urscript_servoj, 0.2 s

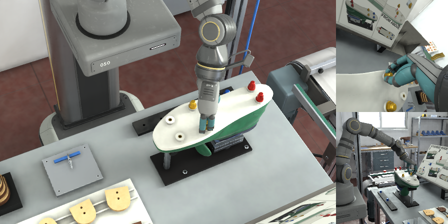R joints -51 21 -40 103 -23 40 68, 529 62 198, 0 1 -100, 79 -61 -1, 8, tips 13 28 104, 21 46 105, 6 51 106. Torso joints 571. Base. Camera 1105 -370 1223, -51 29 -81, 44 90 5
servoj([-0.8902, 0.3675, -0.7045, 1.7957, -0.3999, 0.6912, 1.1871])
rq_move(230)
set_thumb([0.013, 0.028, 0.104])
set_index([0.021, 0.046, 0.105])
set_middle([0.006, 0.051, 0.106])
set_torso([0.571])
set_base([0.000, 0.000, 0.0000])

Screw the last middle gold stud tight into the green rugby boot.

servoj([-0.9083, 0.6082, -0.7598, 1.5181, -0.2709, 1.1022, 1.5879])
rq_move(255)
set_thumb([0.013, 0.034, 0.103])
set_index([0.020, 0.044, 0.104])
set_middle([0.005, 0.044, 0.103])
set_base([0.000, 0.000, 0.0001])
